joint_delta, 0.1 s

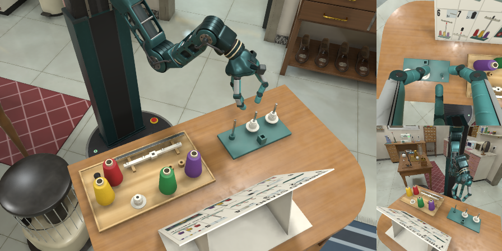R joints -15 33 109 17 -87 140, 611 153 216, 44 -4 -90, -53 -82 -22, 44, tips 0 -30 152, 26 15 152, -27 15 153. Torso joints 673. Camera 1064 -415 950, -50 38 -77, 59 81 1

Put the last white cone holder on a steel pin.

R552455566502540465501t500501500i500500500m500500500
